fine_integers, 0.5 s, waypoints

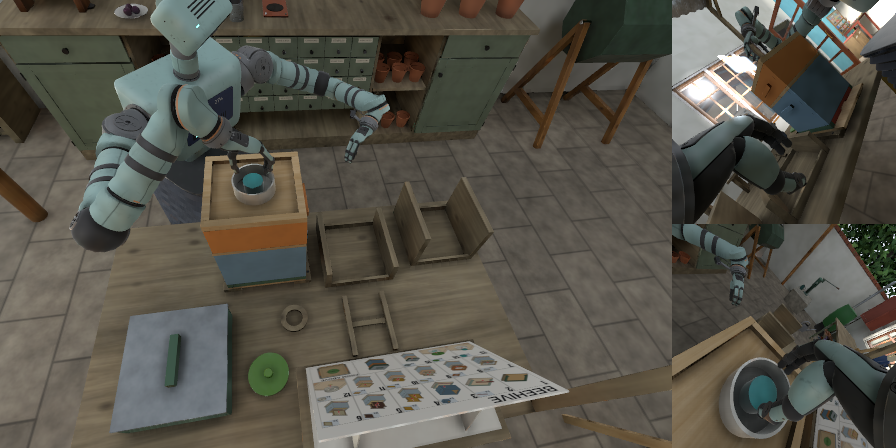R 439 -142 419, 0 -1 -100, 72 69 -1, 51, tips 13 7 104, 20 70 106, 6 71 106. L 487 262 175, 8 -47 -88, -14 87 -48, 37, tips 12 -14 104, 20 -64 105, 5 -64 105. Base. Camera 861 -499 985, -26 51 -82, 82 56 8
43932,-14217,41921,12292,28847,-159,5133,1327,673,10447,2035,7012,10552,574,7119,10555,48707,26231,17467,-2477,29932,-7643,3664,1249,-1446,10449,2029,-6371,10526,515,-6369,10526,0,0,0

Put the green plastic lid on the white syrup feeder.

45984,-16607,42578,13383,28289,-149,3966,1258,1338,10449,2036,6525,10551,572,6439,10559,48728,26223,17452,-2480,29943,-7626,3668,1255,-1454,10451,2023,-6314,10523,512,-6375,10522,-6,-6,0
